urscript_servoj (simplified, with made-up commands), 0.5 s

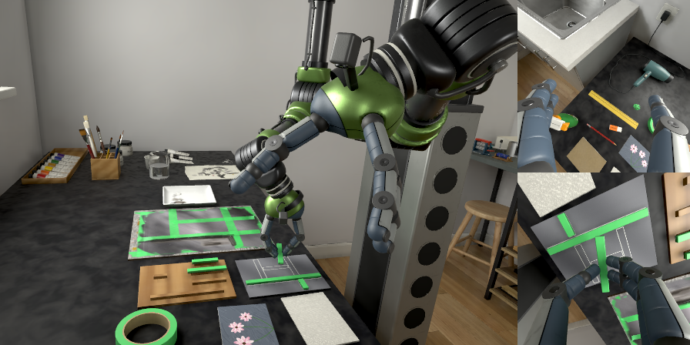R joints -48 -8 86 35 -97 62, 227 34 59, 1 0 -100, 96 -27 1, 8, tips 0 -14 145, 12 11 147, -12 11 147. L joints 61 -15 134 55 -95 65, 376 479 367, 58 40 -71, 57 -82 0, 126, tips 0 75 145, 12 -74 147, -12 -74 147. Torso joints 761. Base. Camera 501 760 486, -26 -92 -29, -96 26 6
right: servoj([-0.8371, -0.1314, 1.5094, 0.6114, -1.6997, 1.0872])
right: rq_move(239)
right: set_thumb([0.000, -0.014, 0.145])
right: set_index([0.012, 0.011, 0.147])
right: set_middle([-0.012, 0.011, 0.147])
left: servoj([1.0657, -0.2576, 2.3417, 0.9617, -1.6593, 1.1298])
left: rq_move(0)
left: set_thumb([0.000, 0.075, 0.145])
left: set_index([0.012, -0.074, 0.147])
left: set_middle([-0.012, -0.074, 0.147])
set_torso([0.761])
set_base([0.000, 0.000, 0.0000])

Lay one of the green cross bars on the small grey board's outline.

right: servoj([-0.9436, -0.1480, 1.4771, 0.5590, -1.7537, 0.9316])
right: rq_move(255)
right: set_thumb([0.000, -0.008, 0.143])
right: set_index([0.012, 0.007, 0.145])
right: set_middle([-0.012, 0.007, 0.145])
